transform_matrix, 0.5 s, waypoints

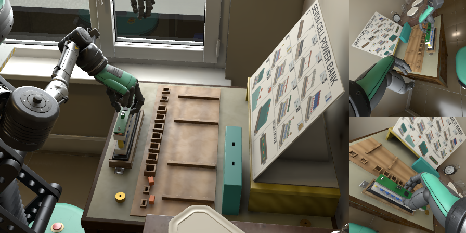R 387 29 909, 4 -3 -100, 100 -2 4, 22, tips 15 28 124, 24 65 126, 7 65 126, -10 43 56, -22 41 51. L 372 360 1023, 0 0 -100, -62 78 0, 28, tips 15 -25 125, 24 -68 126, 6 -68 126, -10 -40 66, -22 -39 60. Base. Camera 626 -1024 1714, -8 79 -61, 99 11 0
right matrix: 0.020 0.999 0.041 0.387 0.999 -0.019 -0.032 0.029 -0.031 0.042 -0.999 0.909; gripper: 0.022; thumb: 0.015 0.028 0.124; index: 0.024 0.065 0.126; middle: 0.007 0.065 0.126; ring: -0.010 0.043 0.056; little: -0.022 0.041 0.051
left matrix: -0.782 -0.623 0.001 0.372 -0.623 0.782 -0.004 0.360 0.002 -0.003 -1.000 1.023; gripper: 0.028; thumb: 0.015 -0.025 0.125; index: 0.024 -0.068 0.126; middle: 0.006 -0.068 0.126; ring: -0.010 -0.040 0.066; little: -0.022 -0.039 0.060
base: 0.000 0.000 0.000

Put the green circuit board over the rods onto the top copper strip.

right matrix: 0.020 0.999 0.032 0.389 1.000 -0.019 -0.024 0.026 -0.023 0.032 -0.999 0.934; gripper: 0.030; thumb: 0.015 0.023 0.125; index: 0.024 0.068 0.126; middle: 0.007 0.068 0.126; ring: -0.010 0.042 0.056; little: -0.021 0.041 0.051
left matrix: -0.775 -0.633 -0.003 0.372 -0.633 0.775 0.002 0.360 0.001 0.003 -1.000 1.023; thumb: 0.014 -0.026 0.125; little: -0.021 -0.039 0.059
